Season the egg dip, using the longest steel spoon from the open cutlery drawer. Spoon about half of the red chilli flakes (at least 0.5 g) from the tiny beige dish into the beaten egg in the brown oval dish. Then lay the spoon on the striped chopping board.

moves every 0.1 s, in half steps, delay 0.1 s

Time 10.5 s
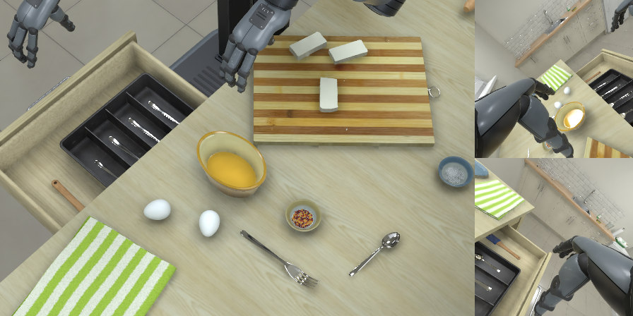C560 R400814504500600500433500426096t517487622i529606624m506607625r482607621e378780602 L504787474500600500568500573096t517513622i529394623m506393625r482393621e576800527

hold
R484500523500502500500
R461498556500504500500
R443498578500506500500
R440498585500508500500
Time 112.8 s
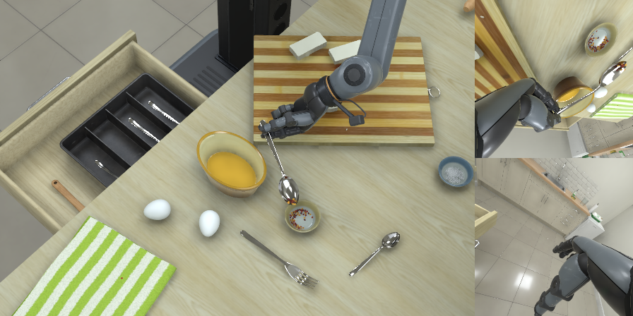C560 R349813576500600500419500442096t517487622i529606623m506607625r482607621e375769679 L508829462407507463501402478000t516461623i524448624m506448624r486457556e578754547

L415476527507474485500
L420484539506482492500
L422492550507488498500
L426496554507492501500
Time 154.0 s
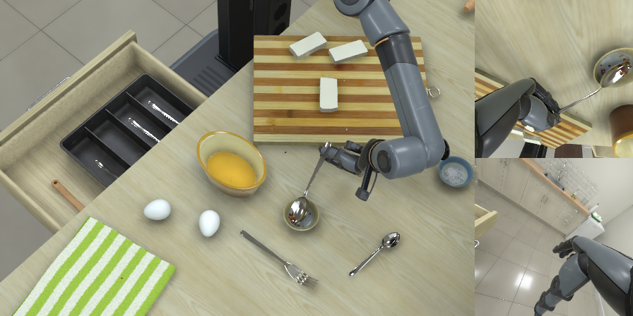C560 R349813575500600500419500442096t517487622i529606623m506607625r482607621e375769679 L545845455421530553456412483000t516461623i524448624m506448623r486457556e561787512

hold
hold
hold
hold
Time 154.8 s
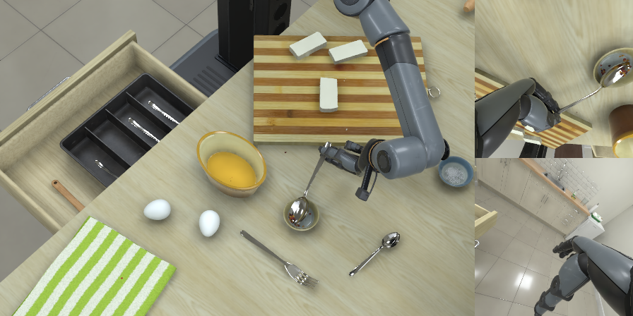C560 R349813575500600500419500442096t517487622i529606623m506607625r482607621e375769679 L545845455421530553456412483000t516461623i524448624m506448623r486457556e561787512

hold
hold
hold
hold
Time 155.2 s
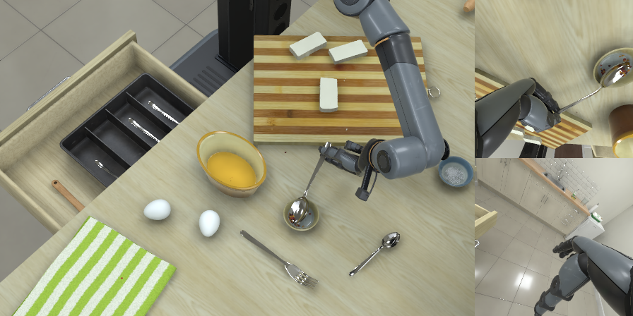C560 R349813575500600500419500442096t517487622i529606623m506607625r482607621e375769679 L545845455421530553456412483000t516461623i524448624m506448623r486457556e561787512

hold
hold
L498498506495496506500
L496498512490490513500
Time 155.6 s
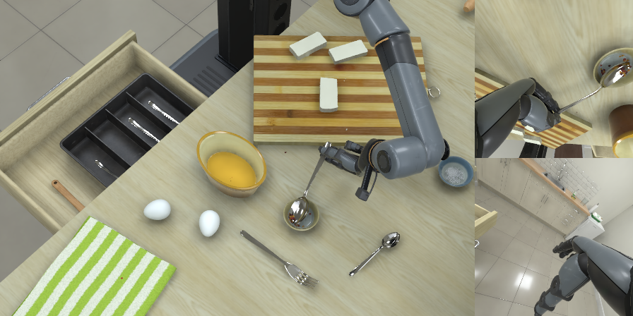C560 R349813575500600500419500442096t517487622i529606623m506607625r482607621e375769679 L545845455420529553456412483000t516461623i524448624m506448623r486457556e562786513

L489494517489482517500
L481488521490476523500
L471484523489468527500
L461482523489464527500
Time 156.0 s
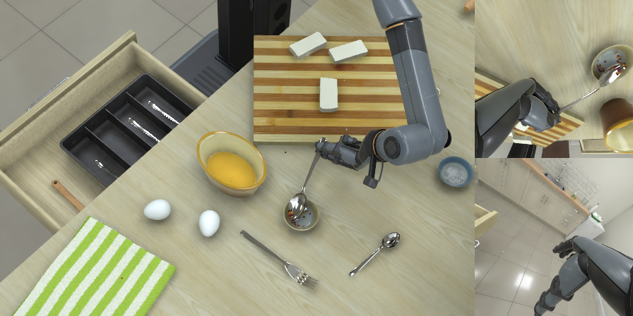C560 R349813575500600500419500442096t517487622i529606623m506607625r482607621e375769679 L541844459410521538472405485000t517461623i524448624m506448623r486457556e570773521

L455482521489462527500
L452484515486460527500
L449484513483460528500
L446482513483462525500e505450545
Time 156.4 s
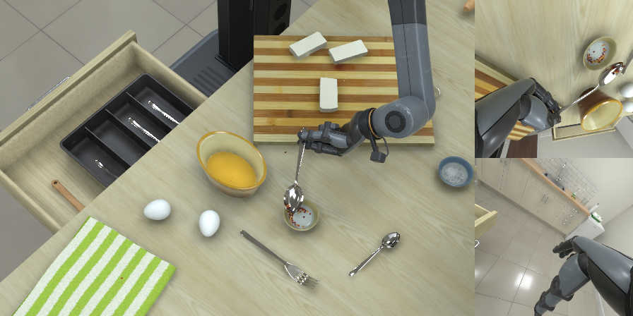C560 R349813575500600500419500442096t517487622i529606623m506607625r482607621e375769679 L530839462401503509496401489000t517461623i524448624m506448623r486457556e571759530

L437476521486464514500
L429466531491470505500
L426462535494474498500
L423462536497476495500
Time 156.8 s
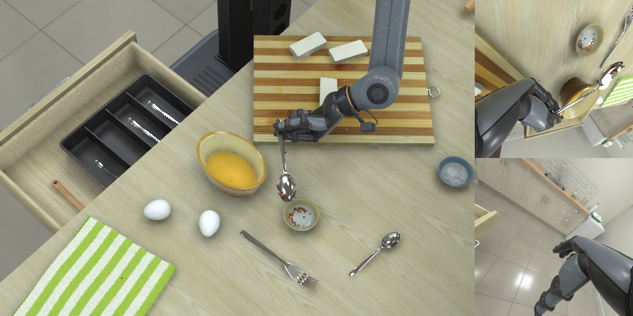C560 R349813575500600500419500442096t517487622i529606623m506607625r482607621e375770679 L516833466401495485506400499000t517461623i524448624m506448623r486457556e571747542

L421472535502476494500
L420482533508474493500
L417490531512474494500
L417496531513474493500
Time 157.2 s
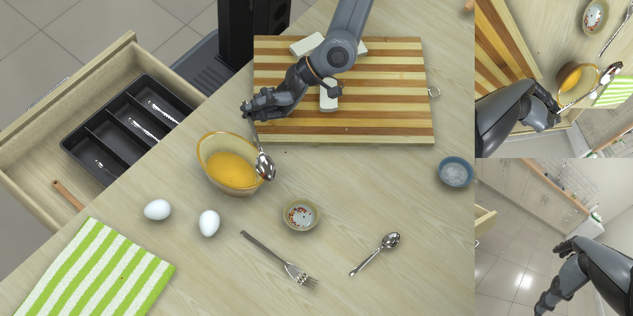C560 R349813575500600500419500442096t517487622i529606623m506607625r482607621e375770679 L499828473406500466501400496000t517461623i524448624m506448623r486457556e571742551

L429500528513478493500e524526509
L441500522511482493500e534544499
L447498519509484495500e521534483
L446494516512482497500e491502470
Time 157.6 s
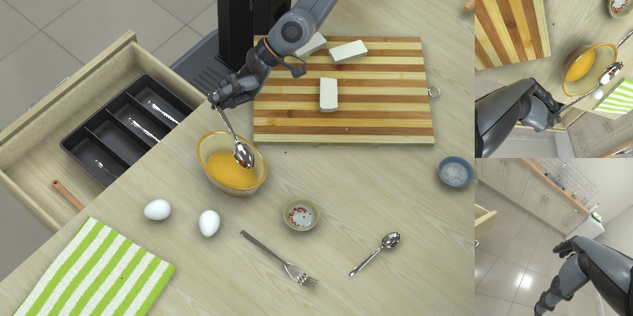C560 R349813576500600500419500442096t517487622i529606623m506607625r482607621e375770679 L485828478412508454497401488000t517461623i524448624m506448623r486457556e576747552

L442490515518480497500e462470464
L448484507526484500500
L473474492537492504500
L495464478545500511500e472474493
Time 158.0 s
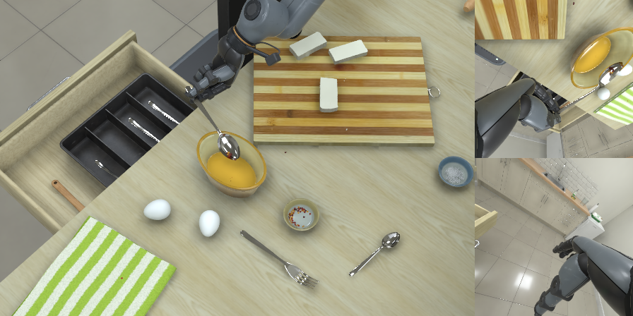C560 R349813575500600500419500442096t517487622i529606623m506607625r482607621e375770679 L473826480419519444498405470000t517461623i524448624m506448623r486457556e567741545

L503460474548502513500e491498485
L507462472550500511500e495508478
L505462471548500510500
L502462468547500512500
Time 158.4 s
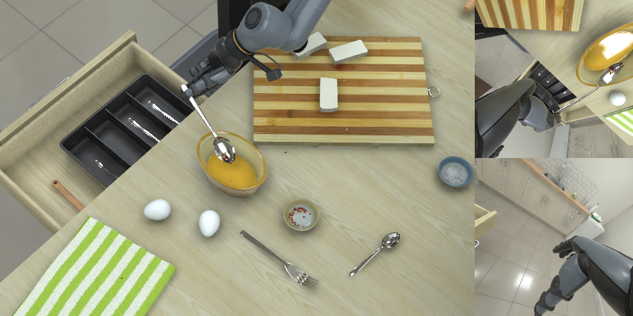C560 R350813575500600500419500442096t517487622i529606623m506607625r482607621e375770679 L474818475417532453505422438000t517461623i524448624m506448623r486457556e565741541

L501464467547500512500
L504472460547502512500
L510482449547502512500t503478491m500507497
L512488443545500511500
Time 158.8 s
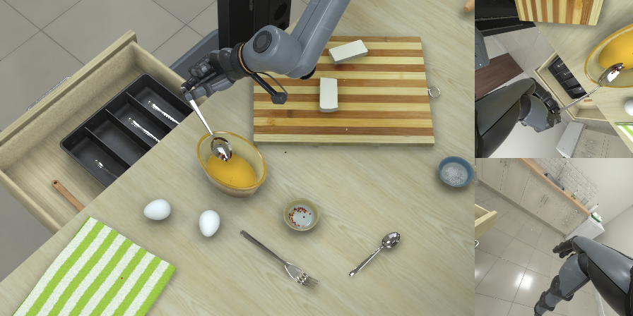C560 R349813576500600500419500442096t517487622i529606623m506607625r482607621e375770679 L474811468414539467510449414000t517461623i524448624m506448623r486457556e565753528

L516490444541498510500e520660429
L517494447539496508500e499654440
L508494448543498511500e464622443
L505492445545500511500e433596439
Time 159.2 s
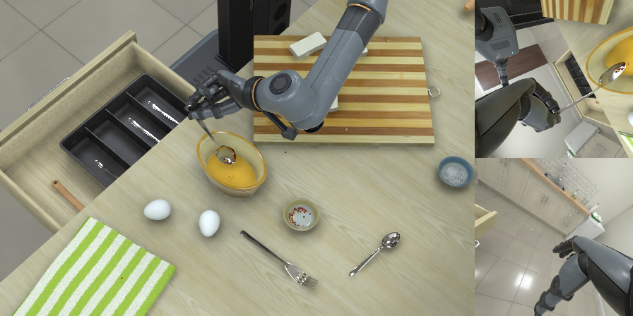C560 R350813575500600500419500442096t517487622i529606623m506607625r482607621e375770679 L478809456412542479513480403000t516461623i524448624m506448624r486457556e564784514

L506490441545500511500
L506492444545500511500
L502492466528500507500
L497494488509500502500
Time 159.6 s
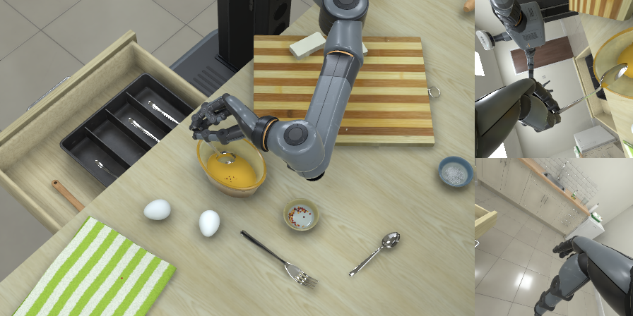C560 R349813575500600500419500442096t517487622i529606623m506607625r482607621e375769679 L480808444408539494513515402000t516461623i524448624m506448624r486457556e546796504

hold
hold
L500496500
hold
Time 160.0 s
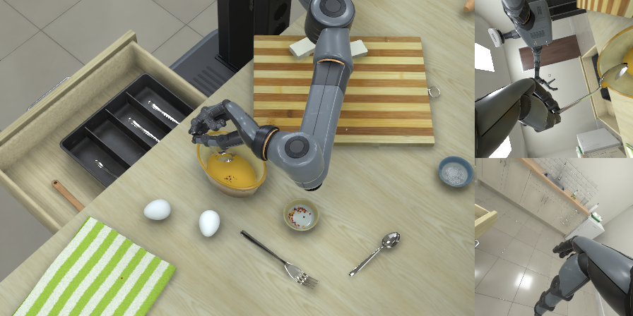C560 R349813576500600500419500442096t517487622i529606623m506607625r482607621e375769679 L480807444408540495513516402000t516461623i524448624m506448624r486457556e545796504

hold
hold
hold
hold
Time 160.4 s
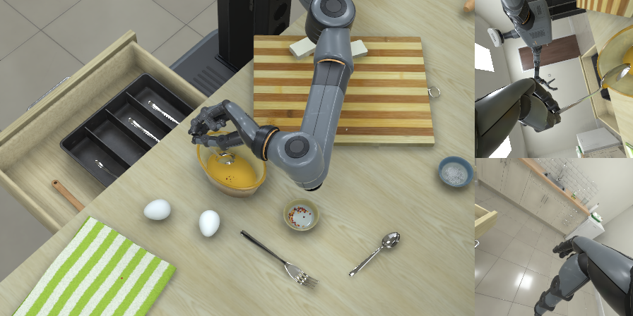C560 R349813575500600500419500442096t517487622i529606623m506607625r482607621e375769679 L480807444408539494513516402000t516461623i524448624m506448624r486457556e545796504

hold
hold
hold
hold
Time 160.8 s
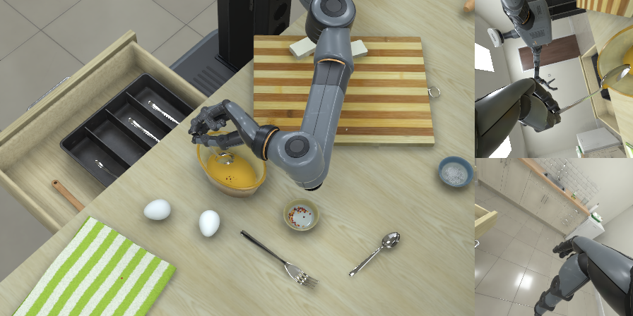C560 R349813575500600500419500442096t517487622i529606623m506607625r482607621e375769679 L480807443408539494513516402000t516461623i524448624m506448624r486457556e545796504

hold
hold
hold
Lt503479491m500508495
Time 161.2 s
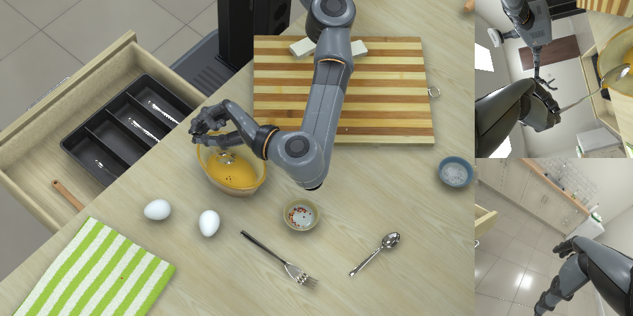C560 R349813575500600500419500442096t517487622i529606623m506607625r482607621e375769679 L480807444408539494513516402000t516461623i524448624m506448624r486457556e545796504

hold
hold
hold
hold
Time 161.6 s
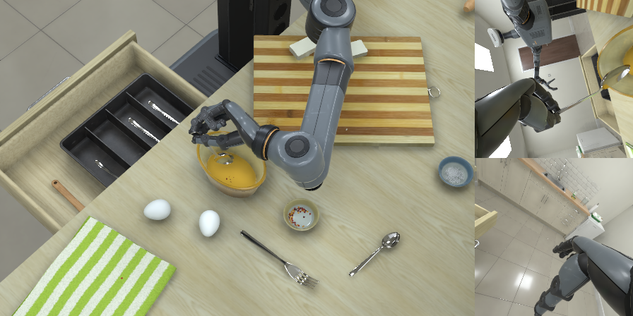C560 R349813575500600500419500442096t517487622i529606623m506607625r482607621e375769679 L480807444408539494513516402000t516461623i524448624m506448623r486457556e545796504

hold
hold
hold
hold
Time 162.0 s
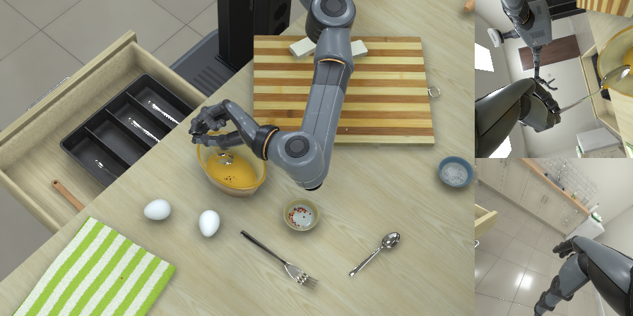C560 R349813575500600500419500442096t517487622i529606623m506607625r482607621e375769679 L480807444408539494513516402000t516461623i524448624m506448623r486457556e545796504

hold
hold
hold
hold
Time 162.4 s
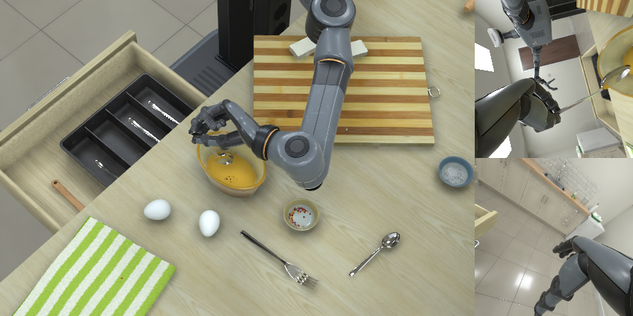C560 R349813575500600500419500442096t517487622i529606623m506607625r482607621e375769679 L480807444408539494513516402000t516461623i524448624m506448623r486457556e545796504

hold
hold
hold
hold
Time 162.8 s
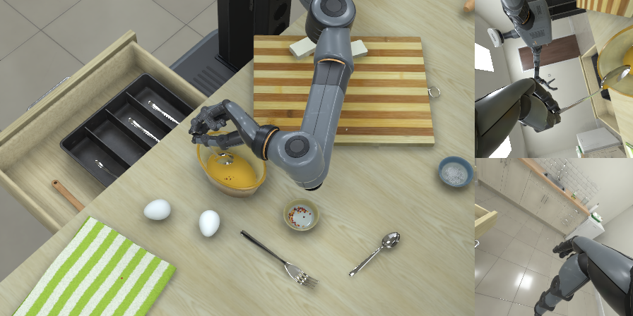C560 R349813575500600500419500442096t517487622i529606623m506607625r482607621e375769679 L480807444408539494513516402000t516461623i524448624m506448623r486457556e545796504

hold
hold
hold
hold
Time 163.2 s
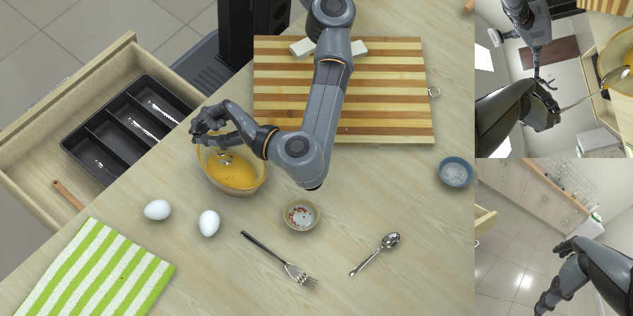C560 R349813575500600500419500442096t517487622i529606623m506607625r482607621e375769679 L480807444408539494513516402000t516461623i524448624m506448623r486457556e545796504

hold
hold
hold
hold
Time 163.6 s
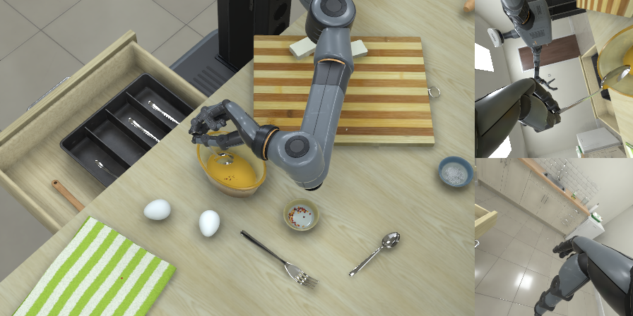C560 R349813575500600500419500442096t517487622i529606623m506607625r482607621e375769679 L480807444408539494513516402000t516461623i524448624m506448623r486457556e545796504

hold
hold
hold
hold
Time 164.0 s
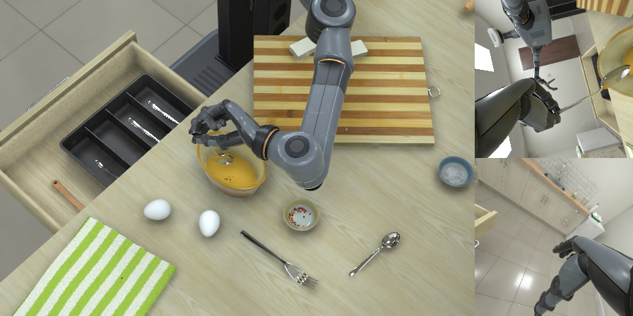C560 R349813575500600500419500442096t517487622i529606623m506607625r482607621e375769679 L480807444408539494513516402000t516461623i524448624m506448623r486457556e545796504

hold
hold
hold
hold
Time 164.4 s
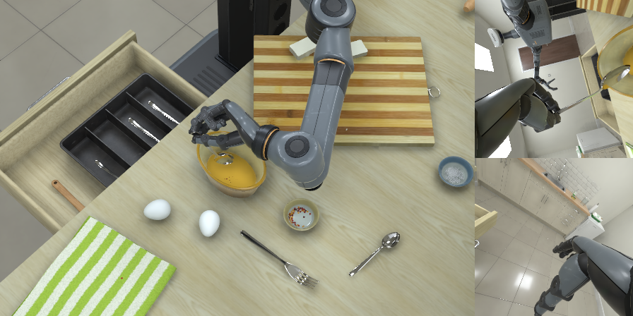C560 R349813575500600500419500442096t517487622i529606623m506607625r482607621e375769679 L480807444408539494513516402000t516461623i524448624m506448623r486457556e545796504

hold
hold
hold
hold
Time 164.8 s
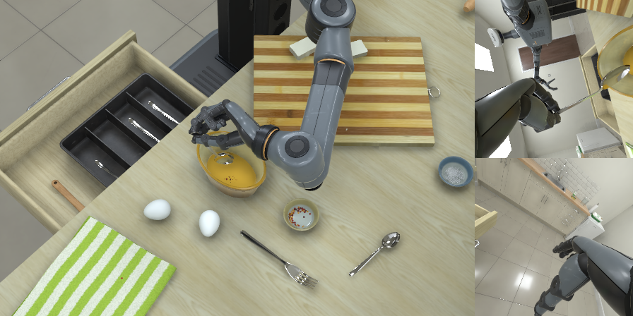C560 R349813575500600500419500442096t517487622i529606623m506607625r482607621e375769679 L480807444408539494513516402000t516461623i524448624m506448623r486457556e545796504

hold
hold
hold
hold
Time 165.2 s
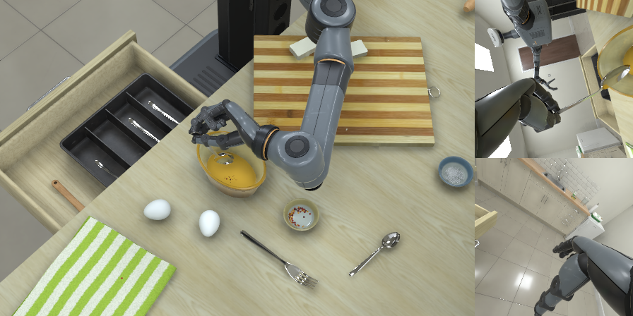C560 R349813575500600500419500442096t517487622i529606623m506607625r482607621e375769679 L480807444408539494513516402000t516461623i524448624m506448623r486457556e545796504

hold
hold
hold
hold
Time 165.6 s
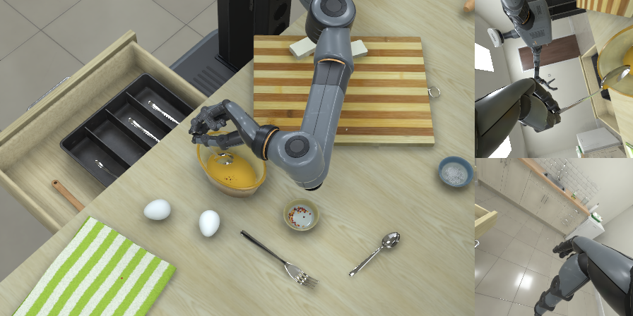C560 R349813575500600500419500442096t517487622i529606623m506607625r482607621e375769679 L480807444408539494513516402000t516461623i524448624m506448623r486457556e545796504

hold
hold
hold
hold
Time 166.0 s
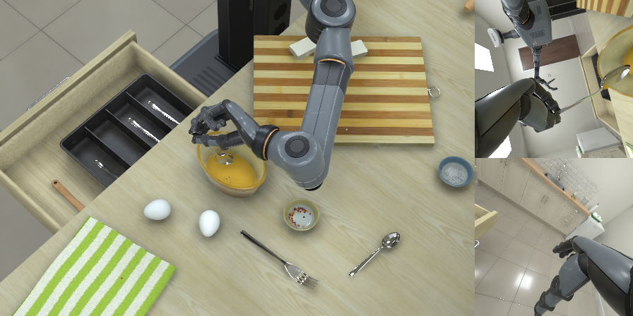C560 R349813575500600500419500442096t517487622i529606623m506607625r482607621e375769679 L480807444408539494513516402000t516461623i524448624m506448623r486457556e545796504

hold
hold
hold
hold
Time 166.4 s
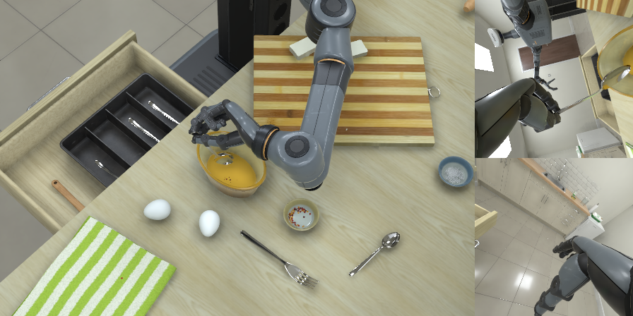C560 R349813575500600500419500442096t517487622i529606623m506607625r482607621e375769679 L480807444408539494513516402000t516461623i524448624m506448623r486457556e545796504

hold
hold
hold
hold
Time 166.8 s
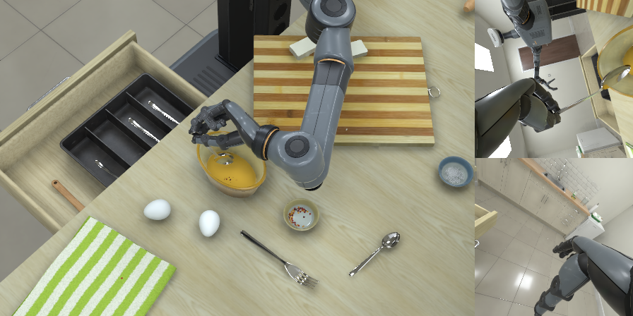C560 R349813575500600500419500442096t517487622i529606623m506607625r482607621e375769679 L480807444408539494513516402000t516461623i524448624m506448623r486457556e545796504

hold
hold
hold
hold
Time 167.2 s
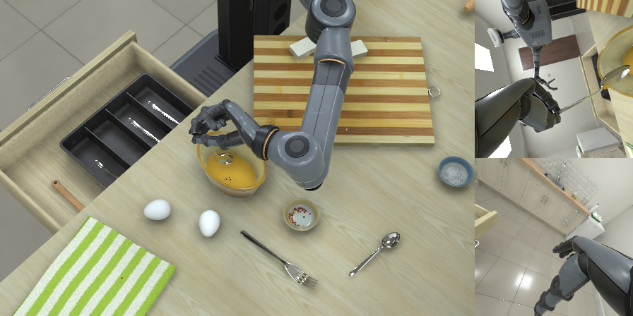C560 R349813575500600500419500442096t517487622i529606623m506607625r482607621e375769679 L480807444408539494513516402000t516461623i524448624m506448623r486457556e545796504

hold
hold
hold
hold
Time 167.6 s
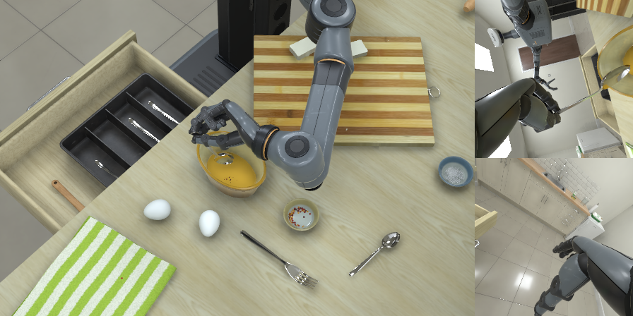C560 R349813575500600500419500442096t517487622i529606623m506607625r482607621e375769679 L480807444408539494513516402000t516461623i524448624m506448623r486457556e545796504

hold
hold
hold
hold
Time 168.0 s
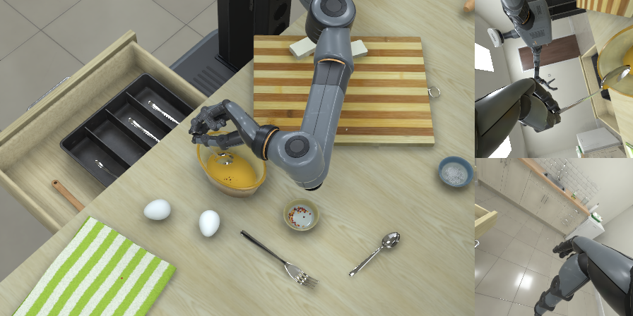C560 R349813575500600500419500442096t517487622i529606623m506607625r482607621e375769679 L480807444408539494513516402000t516461623i524448624m506448623r486457556e545796504

hold
hold
hold
hold
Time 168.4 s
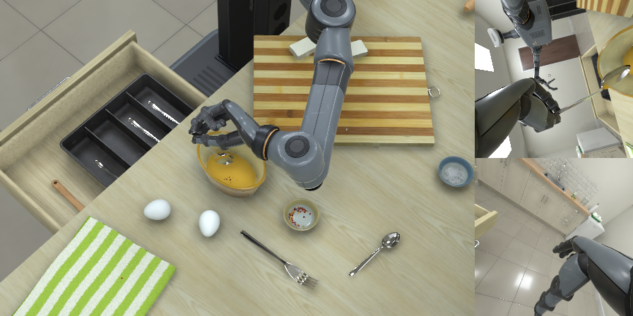C560 R349813575500600500419500442096t517487622i529606623m506607625r482607621e375769679 L480807444408539494513516402000t516461623i524448624m506448623r486457556e545796504

hold
hold
hold
hold
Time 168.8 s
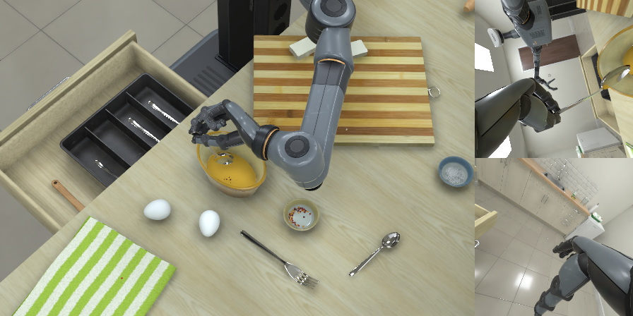C560 R349813575500600500419500442096t517487622i529606623m506607625r482607621e375769679 L480807444408539494513516402000t516461623i524448624m506448623r486457556e545796504

hold
hold
hold
hold
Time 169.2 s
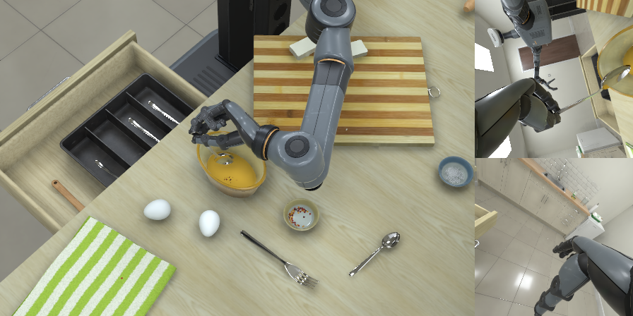C560 R349813575500600500419500442096t517487622i529606623m506607625r482607621e375769679 L480807444408539494513516402000t516461623i524448624m506448623r486457556e545796504

hold
hold
hold
hold
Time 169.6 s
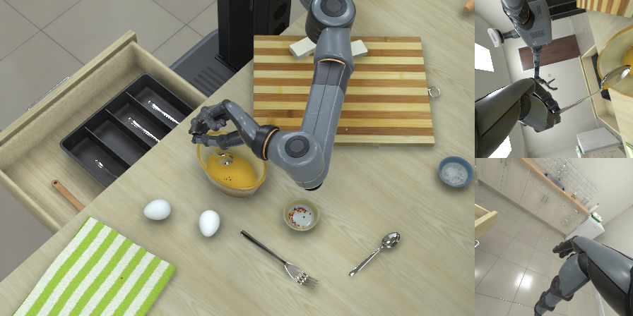C560 R349813575500600500419500442096t517487622i529606623m506607625r482607621e375769679 L480807444408539494513516402000t516461623i524448624m506448623r486457556e545796504

hold
hold
hold
hold
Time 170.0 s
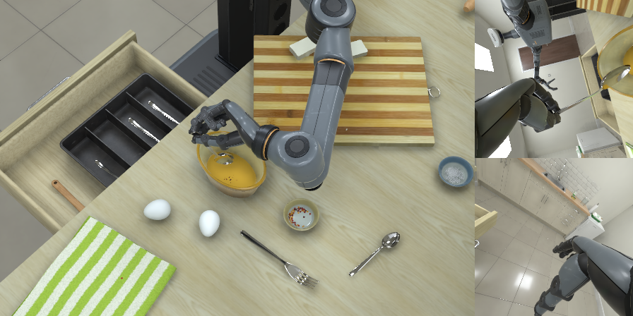C560 R349813575500600500419500442096t517487622i529606623m506607625r482607621e375769679 L480807444408539494513516402000t516461623i524448624m506448623r486457556e545796504

hold
hold
hold
hold
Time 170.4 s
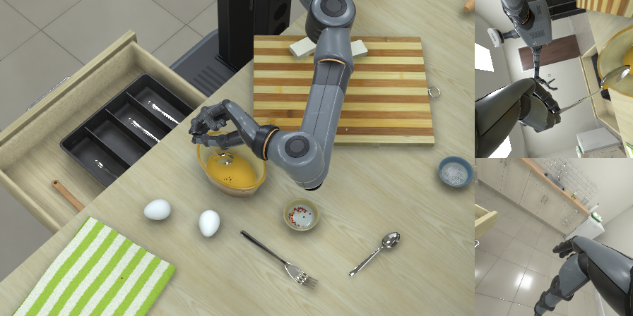C560 R349813575500600500419500442096t517487622i529606623m506607625r482607621e375769679 L480807444408539494513516402000t516461623i524448624m506448623r486457556e545796504

hold
hold
hold
hold
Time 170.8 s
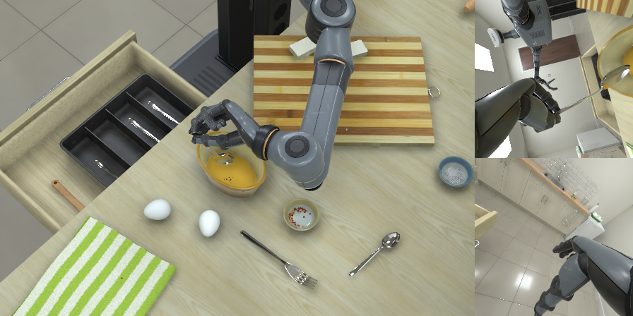C560 R349813575500600500419500442096t517487622i529606623m506607625r482607621e375769679 L480807444408539494513516402000t516461623i524448624m506448623r486457556e545796504

hold
hold
hold
hold
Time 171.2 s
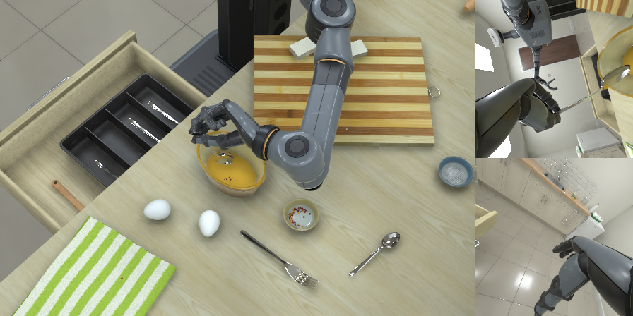C560 R349813575500600500419500442096t517487622i529606623m506607625r482607621e375769679 L480807444408539494513516402000t516461623i524448624m506448623r486457556e545796504

hold
hold
hold
hold
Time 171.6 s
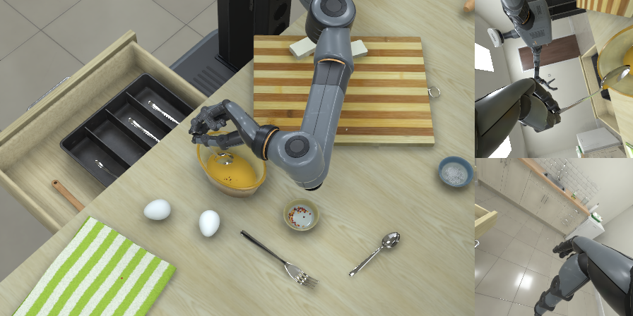C560 R349813575500600500419500442096t517487622i529606623m506607625r482607621e375769679 L480807444408539494513516402000t516461623i524448624m506448623r486457556e545796504

hold
Lt504479492
hold
hold
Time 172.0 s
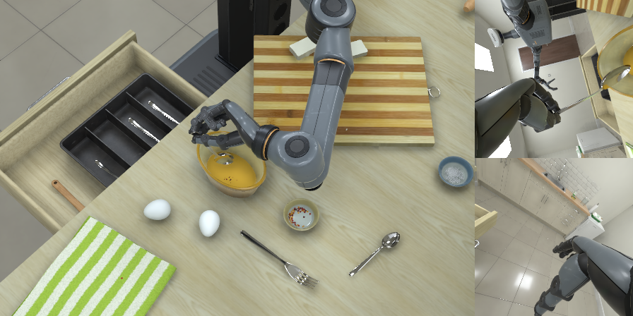C560 R349813575500600500419500442096t517487622i529606623m506607625r482607621e375769679 L480807444408539494513516402000t516461623i524448624m506448623r486457556e545796504

hold
hold
hold
hold
